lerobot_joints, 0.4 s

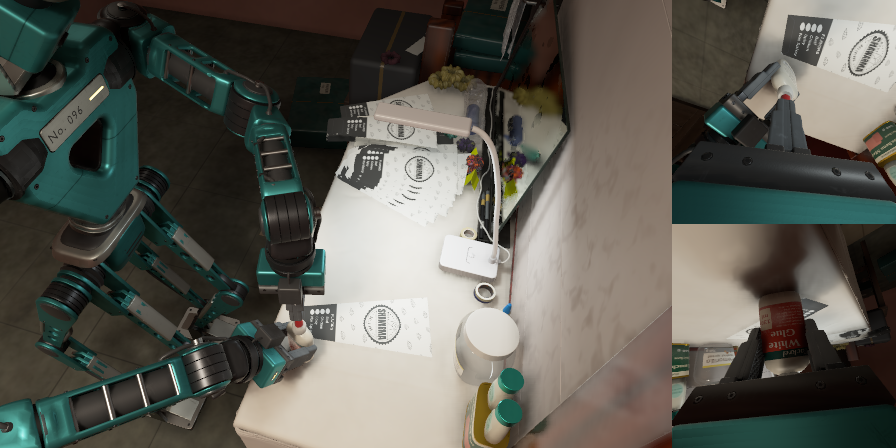R joints 76 57 -102 102 -82 23 152, 498 -145 805, 37 64 -67, -87 50 0, 50. L joints 80 -15 -70 50 69 -95 -14, 500 -134 903, 3 -10 -99, 97 26 0, 0. Torso joints 138. Camera 668 -468 1588, -18 59 -78, 96 29 0
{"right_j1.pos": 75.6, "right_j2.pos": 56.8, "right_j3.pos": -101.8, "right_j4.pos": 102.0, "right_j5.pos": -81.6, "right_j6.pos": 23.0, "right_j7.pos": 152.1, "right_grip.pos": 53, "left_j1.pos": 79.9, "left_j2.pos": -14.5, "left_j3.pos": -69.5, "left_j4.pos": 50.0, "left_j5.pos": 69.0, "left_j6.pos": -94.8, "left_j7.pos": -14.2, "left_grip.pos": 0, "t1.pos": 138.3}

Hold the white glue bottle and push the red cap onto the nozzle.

{"right_j1.pos": 75.5, "right_j2.pos": 56.7, "right_j3.pos": -101.6, "right_j4.pos": 101.7, "right_j5.pos": -81.1, "right_j6.pos": 23.1, "right_j7.pos": 151.6, "right_grip.pos": 43, "left_j1.pos": 78.3, "left_j2.pos": -14.8, "left_j3.pos": -70.3, "left_j4.pos": 49.1, "left_j5.pos": 68.1, "left_j6.pos": -93.3, "left_j7.pos": -14.8, "left_grip.pos": 0, "t1.pos": 138.1}
